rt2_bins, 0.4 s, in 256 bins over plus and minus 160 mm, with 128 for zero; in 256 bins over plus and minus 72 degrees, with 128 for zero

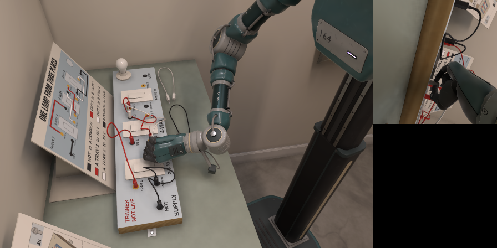R 472 -204 52, 36 -84 -40, 93 37 6, 0, tips 16 37 105, 19 56 108, 7 45 62, -10 43 56, -22 42 51. Base. Camera 609 394 787, -28 -63 -72, -92 39 1

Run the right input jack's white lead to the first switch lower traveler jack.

0 129 128 130 128 128 128 255 128 122 132 127 133 132 128 128 128 128 128 128 128 128 128 128 128 128
